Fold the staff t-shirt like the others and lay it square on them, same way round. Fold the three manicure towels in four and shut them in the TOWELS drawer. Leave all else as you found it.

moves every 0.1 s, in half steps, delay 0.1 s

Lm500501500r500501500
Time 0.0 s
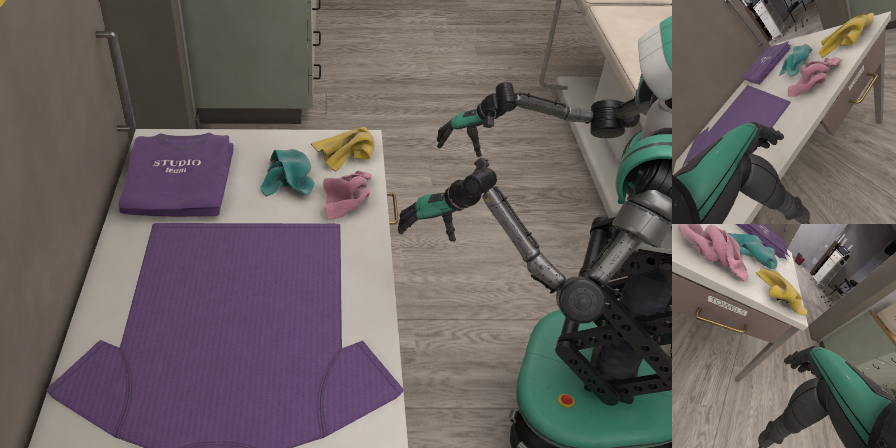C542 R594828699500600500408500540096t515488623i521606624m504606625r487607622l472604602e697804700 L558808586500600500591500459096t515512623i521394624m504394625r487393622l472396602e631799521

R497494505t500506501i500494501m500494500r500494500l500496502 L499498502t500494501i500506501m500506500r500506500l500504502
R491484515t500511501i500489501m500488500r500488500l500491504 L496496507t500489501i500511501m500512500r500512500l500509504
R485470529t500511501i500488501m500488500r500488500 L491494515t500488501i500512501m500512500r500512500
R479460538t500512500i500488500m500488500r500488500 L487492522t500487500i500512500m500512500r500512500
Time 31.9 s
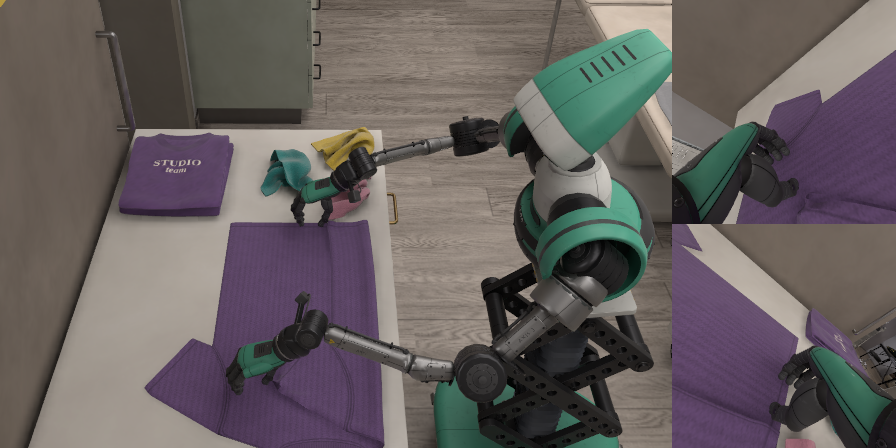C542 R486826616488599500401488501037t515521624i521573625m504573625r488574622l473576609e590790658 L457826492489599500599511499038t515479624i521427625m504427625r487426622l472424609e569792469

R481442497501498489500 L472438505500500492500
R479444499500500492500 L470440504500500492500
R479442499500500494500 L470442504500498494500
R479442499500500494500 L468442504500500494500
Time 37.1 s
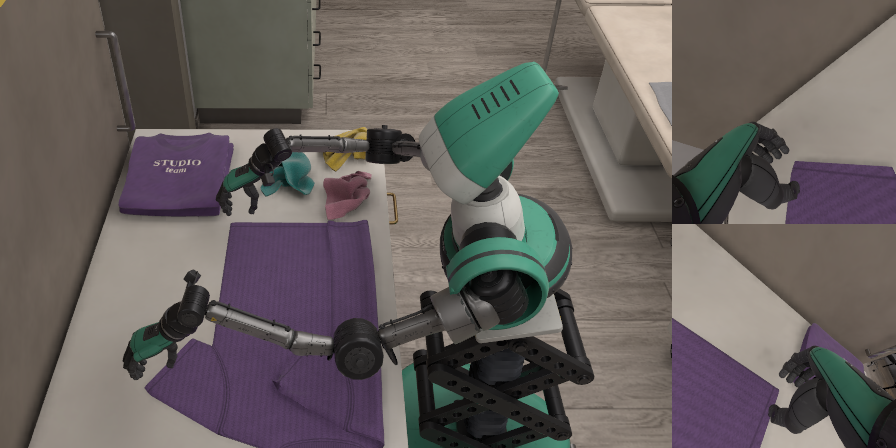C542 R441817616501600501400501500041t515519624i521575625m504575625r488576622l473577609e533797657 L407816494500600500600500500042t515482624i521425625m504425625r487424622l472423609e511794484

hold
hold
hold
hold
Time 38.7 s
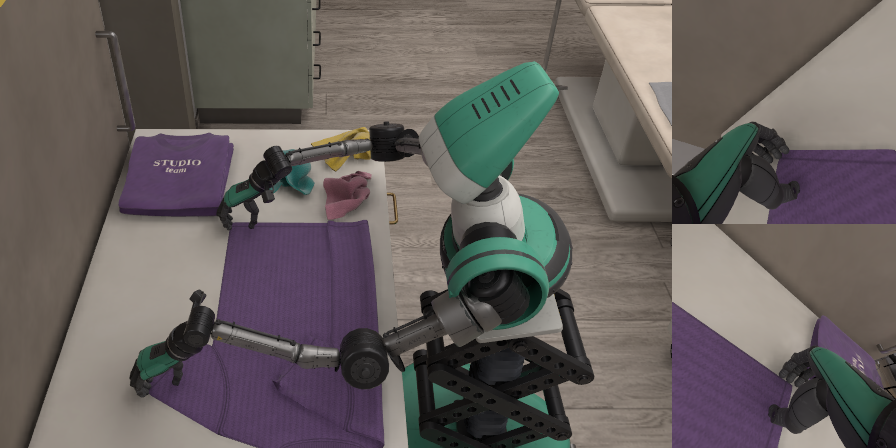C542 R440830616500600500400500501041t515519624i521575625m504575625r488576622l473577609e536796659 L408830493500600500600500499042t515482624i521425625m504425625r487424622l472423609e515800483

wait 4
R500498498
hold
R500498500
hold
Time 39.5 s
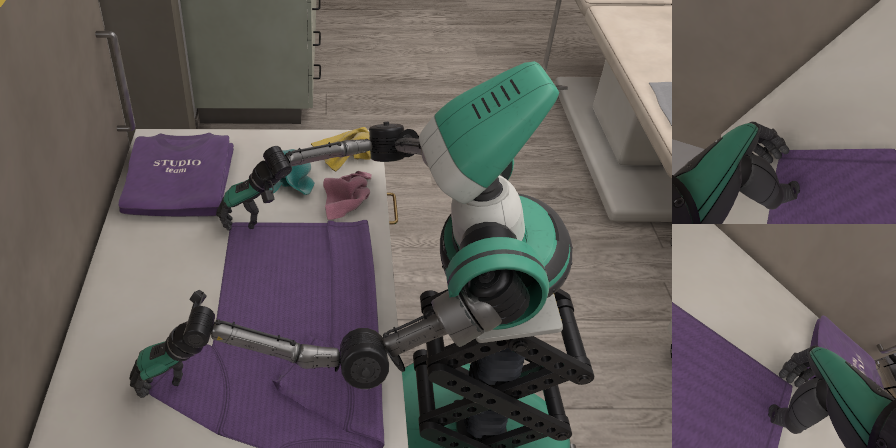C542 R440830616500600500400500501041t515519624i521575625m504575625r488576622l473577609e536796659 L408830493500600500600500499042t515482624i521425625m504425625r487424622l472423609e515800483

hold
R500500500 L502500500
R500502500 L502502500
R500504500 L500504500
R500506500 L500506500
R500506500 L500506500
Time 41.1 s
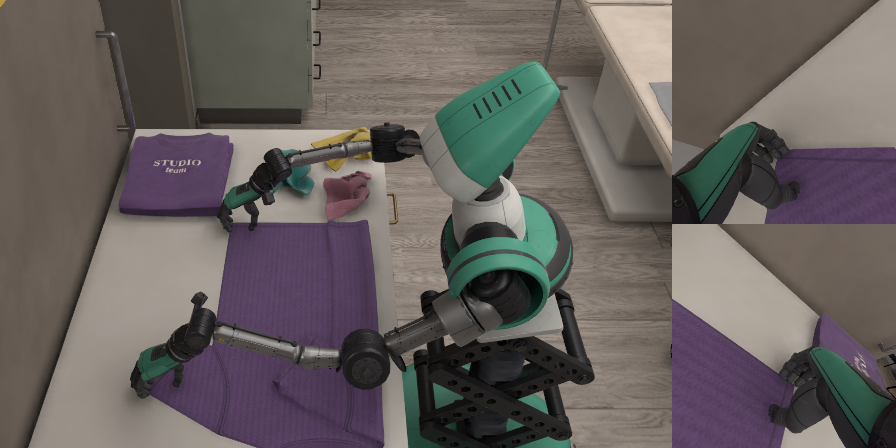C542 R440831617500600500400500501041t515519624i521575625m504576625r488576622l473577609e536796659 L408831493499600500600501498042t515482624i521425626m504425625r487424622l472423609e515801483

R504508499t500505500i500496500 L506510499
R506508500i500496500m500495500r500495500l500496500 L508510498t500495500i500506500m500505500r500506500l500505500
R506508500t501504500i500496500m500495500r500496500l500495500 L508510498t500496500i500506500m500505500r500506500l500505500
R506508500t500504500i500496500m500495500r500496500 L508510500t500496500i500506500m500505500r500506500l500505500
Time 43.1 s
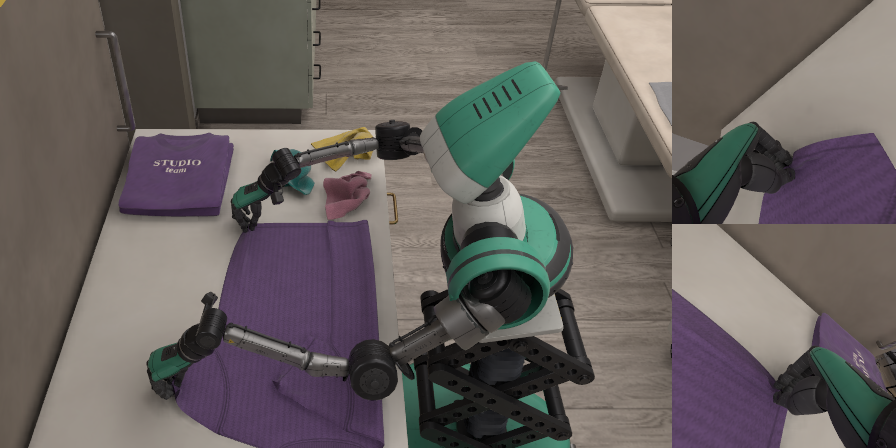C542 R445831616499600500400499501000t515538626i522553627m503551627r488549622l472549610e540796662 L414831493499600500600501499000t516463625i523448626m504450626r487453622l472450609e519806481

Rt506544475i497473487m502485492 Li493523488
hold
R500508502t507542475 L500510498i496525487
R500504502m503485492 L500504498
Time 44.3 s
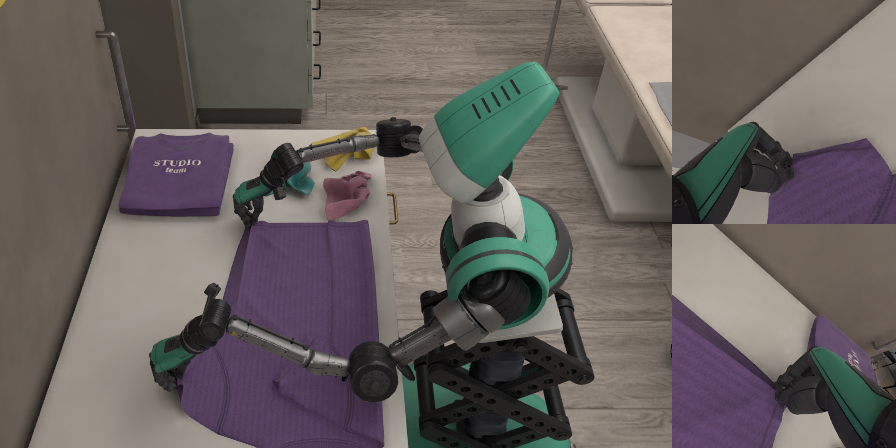C542 R446827617498600500400498501000t514542625i522552626m503550627r488547621l472549610e541795664 L416824493499600500600501499000t514461625i522449626m505449626r487453622l473451609e519806479

R508490500499500504500 L512472499499500504500
R508492500501500504500 L515474500499500504500
R508494500501500504500 L515476500501500504500
R506496500501500504500 L512480499501500504500
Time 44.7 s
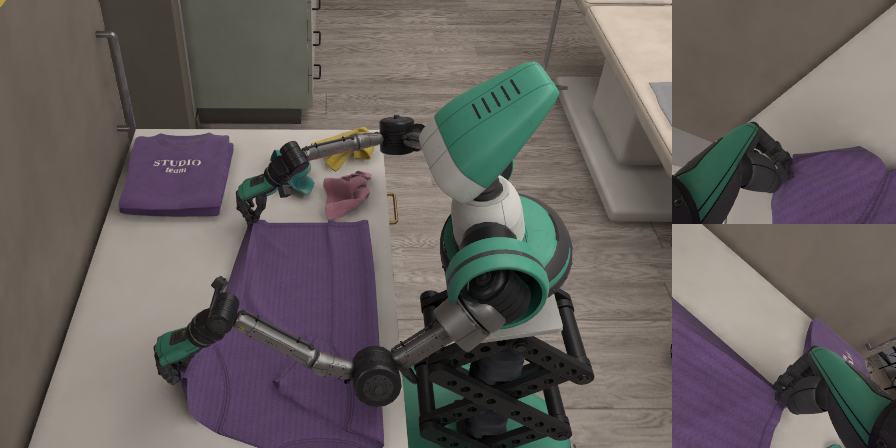C542 R448825617494600500400494501000t514542625i522552626m503550627r488547621l472549610e543794665 L419818493494600500600506499000t514461625i522449626m505449626r487453622l473451609e521808478

R504496501499500504500 L508486500
L504494501
R502500500 L502498500
hold
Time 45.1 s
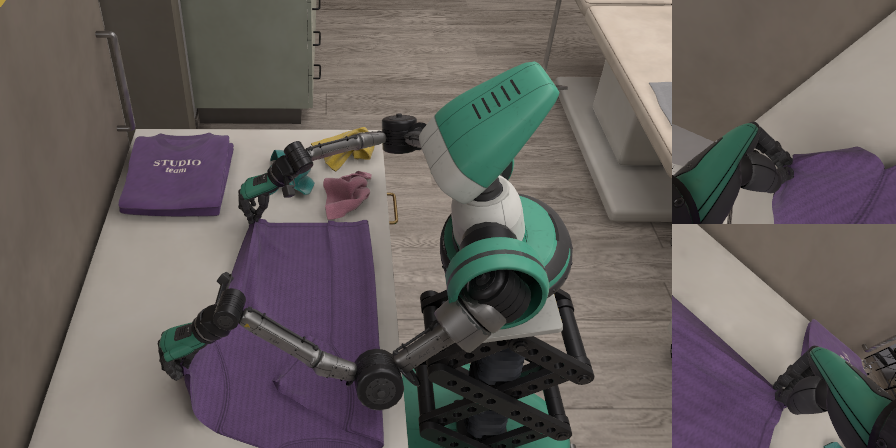C542 R449824617492600500400492501000t514542625i522552626m503550627r488547621l472549610e544794666 L421815493493600500600507500000t514461625i522449626m505449626r487453622l473451609e522809477

hold
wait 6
R504498499500500502500 L506492500499500502500
R508496500501500504500 L515484500499500504500
R513492501500500508500 L522474498500500508500
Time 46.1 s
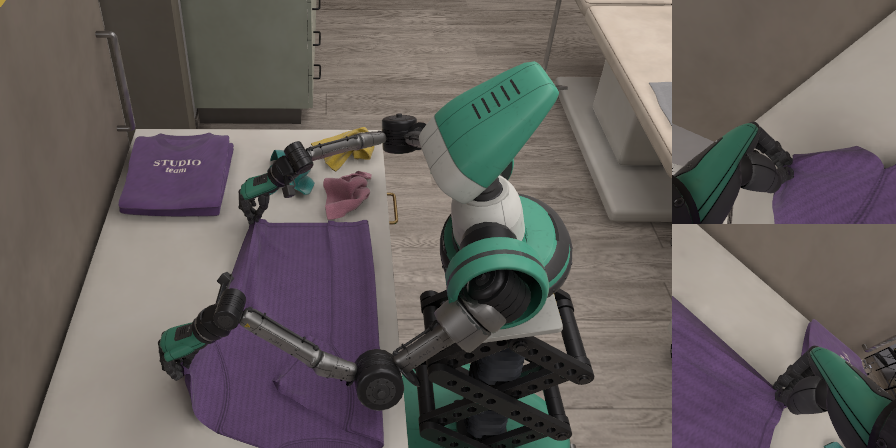C542 R449824617491600500400491501000t514542625i522552626m503550627r488547621l472549610e545794667 L421815493492600500600508499000t514461625i522449626m505449626r487453622l473451609e522809477

R515490500501502510500 L527468499500500508500
R518490499501500510500 L529466499500500508500
R518490499499500511500 L529466499500500508500
R518492499499500511500 L531468500500500508500
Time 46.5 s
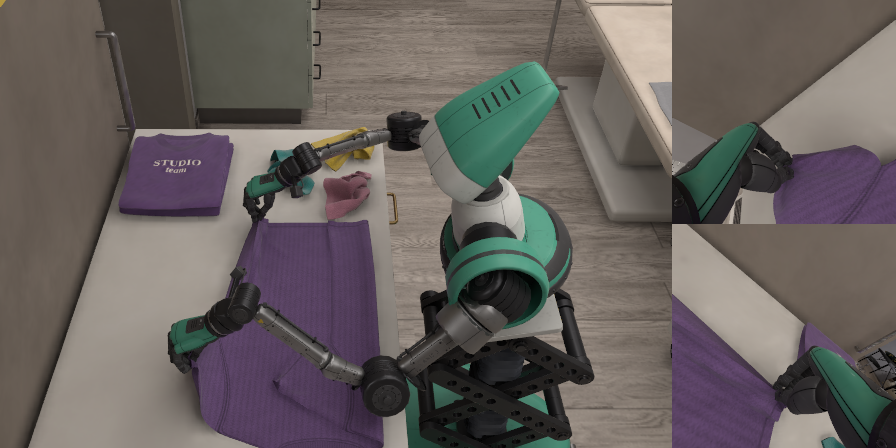C542 R452823617485599501401485501000t514542625i522552626m503550627r488547621l472549610e548793669 L426809493486599500599514499000t514461625i522449626m505449626r487453622l473451609e525812474

R516492500501500510500 L531466500500500508500
R516492500501500510500 L529466499500500508500
R516490500501500510500 L527466499500500508500
R515492500500500508500 L523472500500502506500
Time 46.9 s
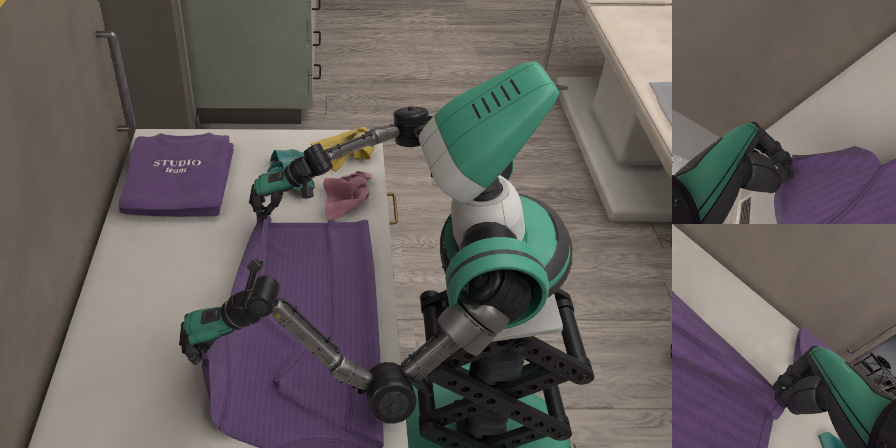C542 R455821616477597501403477501000t514542625i522552626m503550627r488547621l472549610e553791672 L432802493479598500598521500000t514461625i522449626m505449626r487453622l473451609e528814472

R510494499500500506500 L518480499499502504500
L510490499500500502500
R502500500
hold
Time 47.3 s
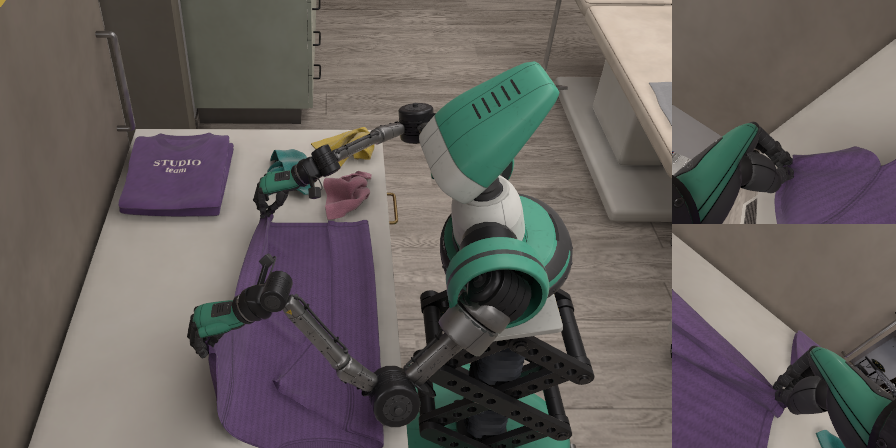C542 R457820616472596501404472501000t514542625i522552626m503550627r488547621l472549610e556790674 L436797493475597500597525499000t514461625i522449626m505449626r487453622l473451609e529814471

hold
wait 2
L500498500
L498498500
hold
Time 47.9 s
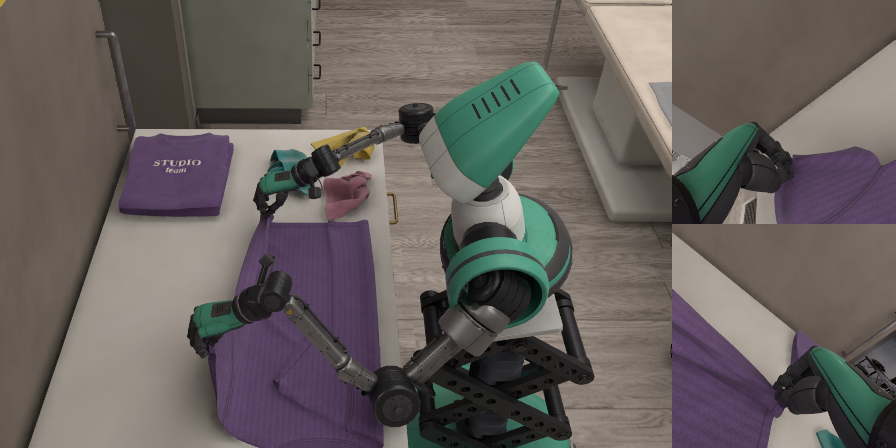C542 R457820616473596501404473501000t514542625i522552626m503550627r488547621l472549610e556790674 L436797493476597500597524499000t514461625i522449626m505449626r487453622l473451609e529814471

hold
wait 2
R498498500
R494498500 B498500500
R490500501 B495500500
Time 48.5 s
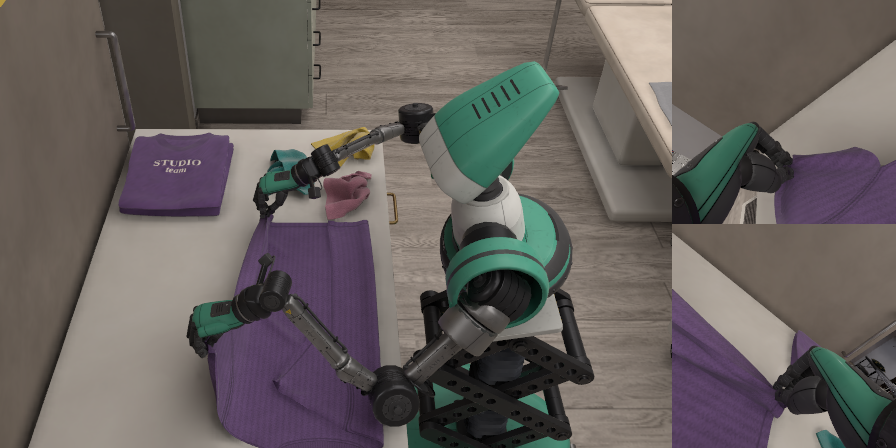C542 R457820616473596501404473501000t514542625i522552626m503550627r488547621l472549610e556790674 L436797493476597500597524499000t514461625i522449626m505449626r487453622l473451609e529814471

R488500501 B493500500
R485498500 B491500500
R482498501 L502498500 B490500500
R479498499 B489500500
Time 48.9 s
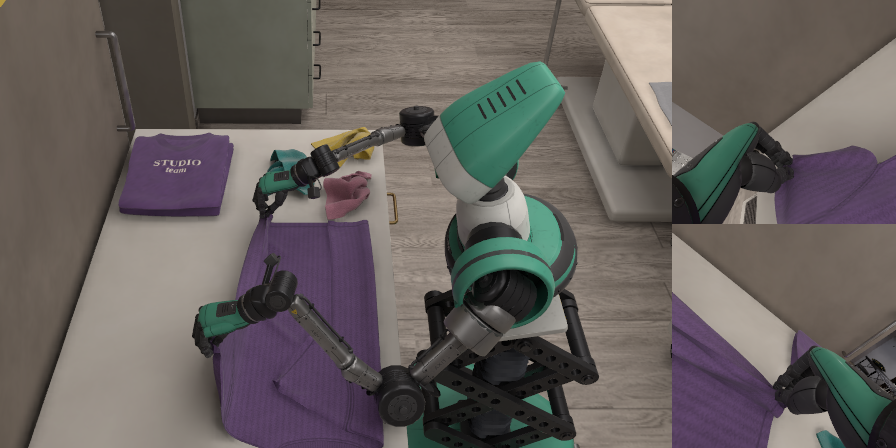C542 R457820616473596500404473501000t514542625i522552626m503550627r488547621l472549610e557791672 L439797493476597500597524499000t514461625i522449626m505449626r487453622l473451609e531814471

R475498500 B488500500
R473500501 B486500500
R473500501 B485500500
R471498499 B485500500
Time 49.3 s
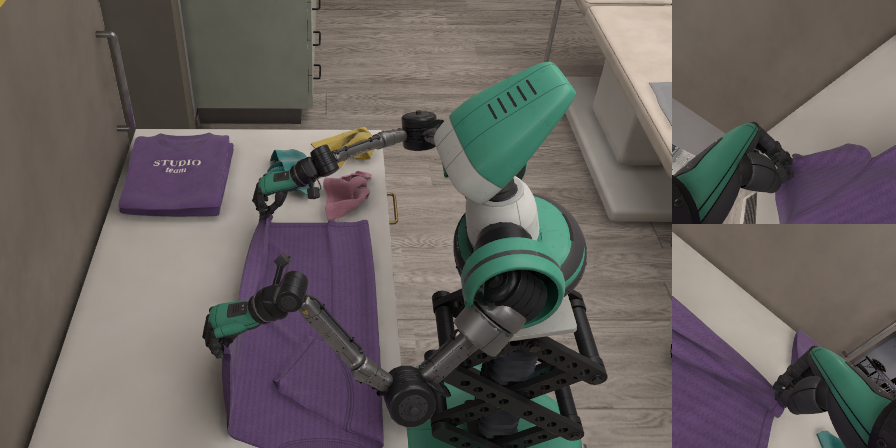C542 R457820617473596500404473501000t514542625i522552626m503550627r488547621l472549610e558793670 L444797493476597500597524499000t514461625i522449626m505449626r487453622l473451609e537814471

R469498500 B484500500
R467500500 B484500500
R469498500 B483500500
R469498500 B483500500
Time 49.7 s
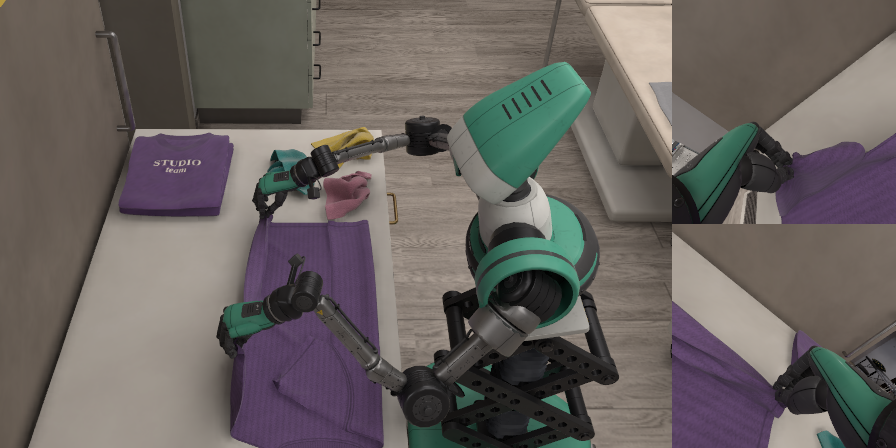C542 R457820616473596500404473501000t514542625i522552626m503550627r488547621l472549610e560795666 L451797493476597500597524499000t514461625i522449626m505449626r487453622l473451609e543814471

R469498500e478498487 B484500500
R469500502 B484500500
R469500500 B485500500
R471500499 B485500500
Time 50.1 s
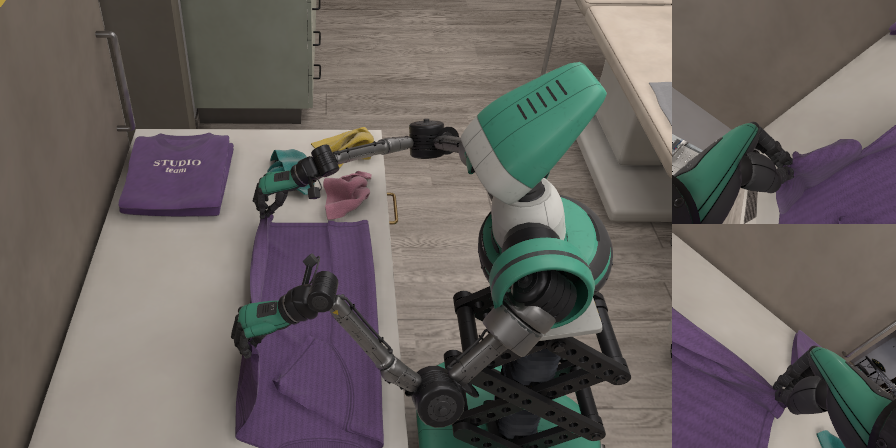C542 R457820617473596500404473501000t514542625i522552626m503550627r488547621l472549610e563796663 L458797493476597500597524499000t514461625i522449626m505449626r487453622l473451609e550814471

R473498501 B486500500
R477500500 B487500500
R480498501 B489500500
R480500501 B490500500
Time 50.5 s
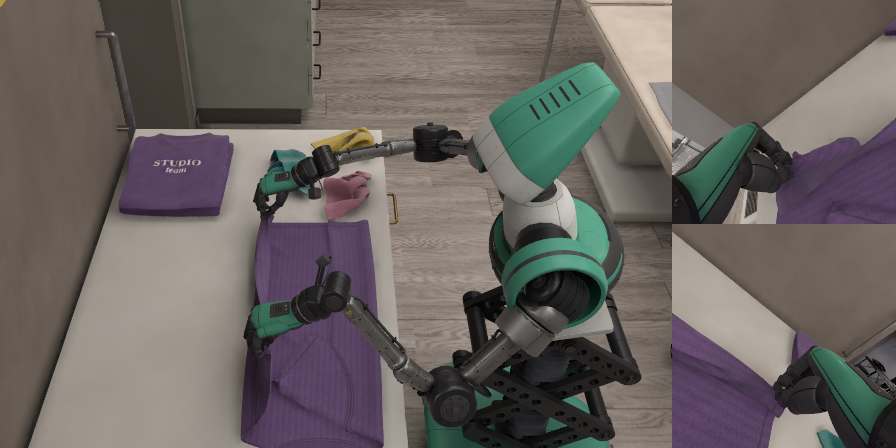C542 R457820616472596500404472501000t514542625i522552626m503550627r488547621l472549610e565796659 L464797493476597500597524499000t514461625i522449626m505449626r487453622l473451609e556814471

R484500500 B492500500
R487498499 B493500500
R489498499 B495500500
B497500500
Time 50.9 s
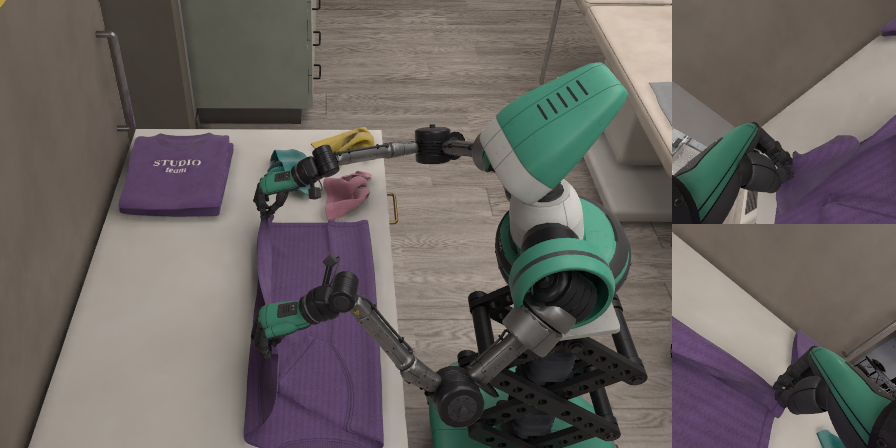C542 R457820616472596500404472501000t514542625i522552626m503550627r488547621l472549610e566796657 L468797492476597500597524499000t514461625i522449626m505449626r487453622l473451609e560814471

R498500500502500500500
hold
hold
hold
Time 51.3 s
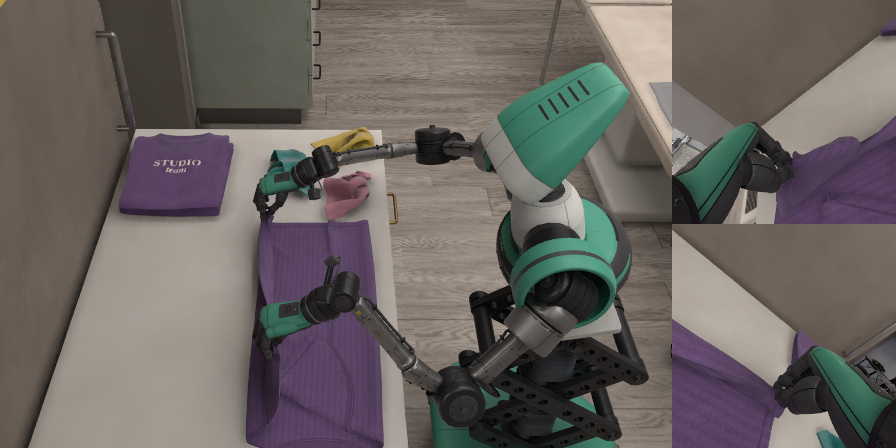C542 R457820616473596501404473501000t514542625i522552626m503550627r488547621l472549610e566796657 L468797492476597500597524499000t514461625i522449626m505449626r487453622l473451609e561814471

hold
R506498500501500504500 L512500499500500502500
R510500499500500506500 L523504500500500506500
R516500500499500511500 L537508501501500510500
R521500501499500513500 L546512501499500513500
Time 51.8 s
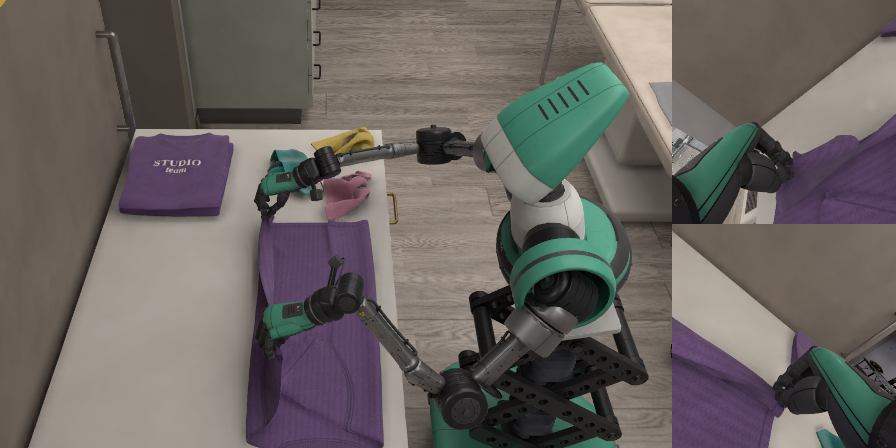C542 R458820616471596501404471501000t514542625i522552626m503550627r488547621l472549610e567797658 L470798492474596500596526499000t514461625i522449626m505449626r487453622l473451609e563816470

R523502502499500513500 L548516500499500513500m500515492
R523504500499500513500 L545518499499500513500
R521504501500500515500 L541522500501500512500
R519504501500500515500 L539522500501500512500i496526486
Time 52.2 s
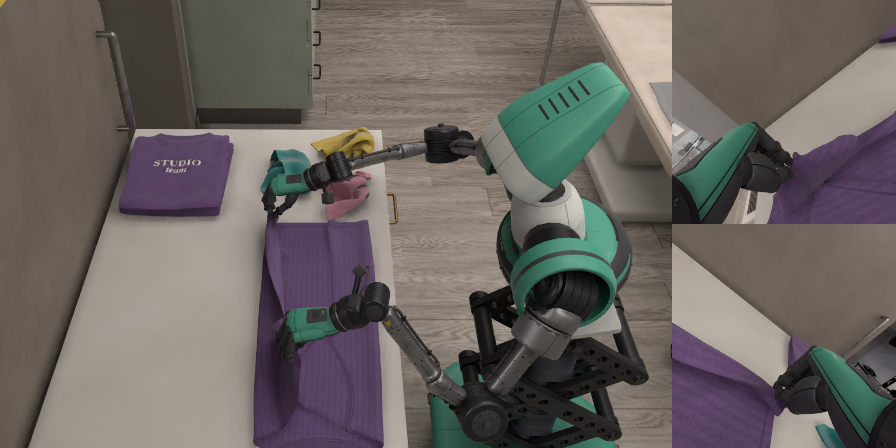C542 R462820616462592500408462501000t514542625i522552626m503550627r488547621l472549610e573798662 L479801492464593500593536499000t514461625i521449626m504450626r487453622l473451609e574824467

R519504501500500515500 L537524501499500513500
R516506500501500512500 L535524499499500513500
R516506500501500512500 L533526500499500513500
R515506500499500513500 L531528500501500512500
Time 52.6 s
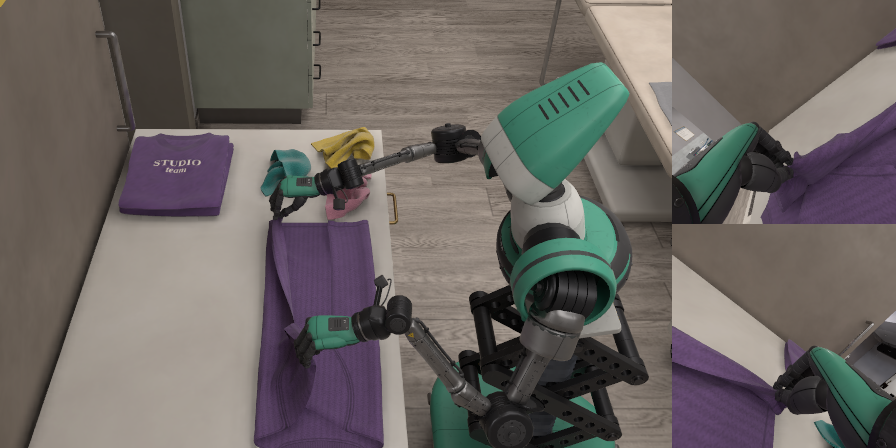C542 R465821617452588501412452501000t514542625i522552626m503550626r488547621l472549610e579800664 L487806493455590500590545499000t514461625i523449626m503450626r487453622l473451609e588830466

R515508500499500513500 L529532501501500510500i495526487
R514508498501500512500 L527534499499500511500
R512510499501500510500 L525538500499500511500t507457476m502515492
R513512501499500511500 L523542500501500510500
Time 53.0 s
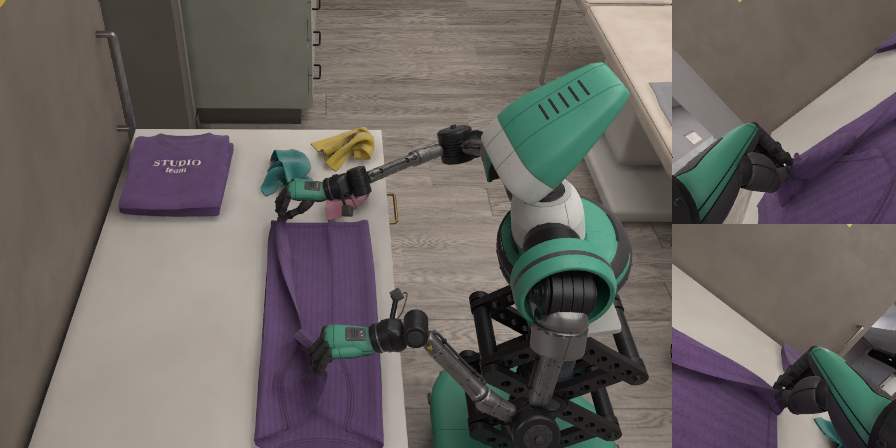C542 R468823616444583501417444501000t514542625i522552626m503550626r488547621l472549610e584802666 L493812492448585500585552499000t514461625i522450626m503450626r487453622l473451609e603834467

R511514501499500511500 L520544499501500512500
R511514501501500510500e517508502 L518544499501500512500t507457475
R508512500501500510500e513506501 L515538500500500508500
R506508499 L508528500500500506500
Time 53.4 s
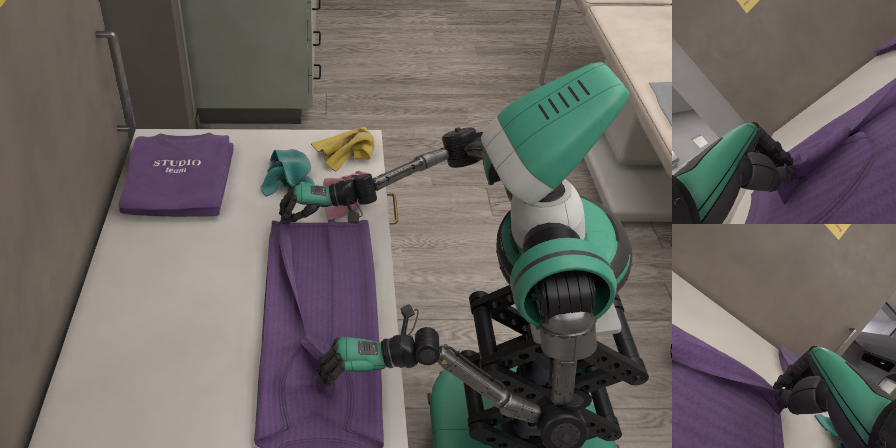C542 R470825616438579500421438501000t514542625i522552626m503550626r488547621l472549610e588804666 L497821492441580501580559500000t514460625i523449626m504450627r487453622l473451609e618835469

L504516501
R500500500500500502500
hold
hold
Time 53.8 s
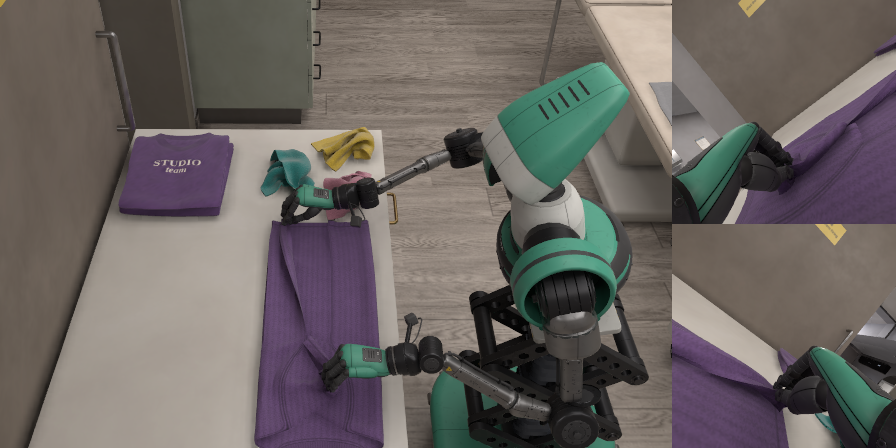C542 R471826616436577501423436501000t514542625i522552626m503550626r488547621l472549609e589805666 L498825492438579501579562500000t514460625i523449626m504450627r487453622l473451609e622835471

R506502500 L504500499
R510502499 L508504500
R513502501 L512504499
R513502501 L512504499
